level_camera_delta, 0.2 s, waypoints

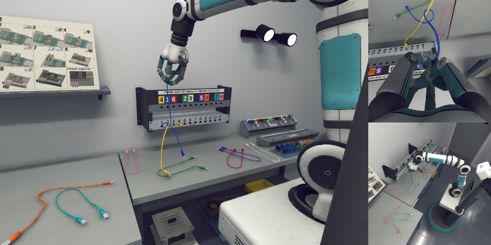R -57 56 778, -24 93 30, -79 -36 50, 4, tips 0 -7 140, -14 4 115, 5 6 137, -6 13 140, 20 7 90. Base. Camera 1308, 0 27 96, 100 -2 0

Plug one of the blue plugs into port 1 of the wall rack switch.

R498494499497494499496t500515488i495501492m492490490r504487492l499499503 B500500500
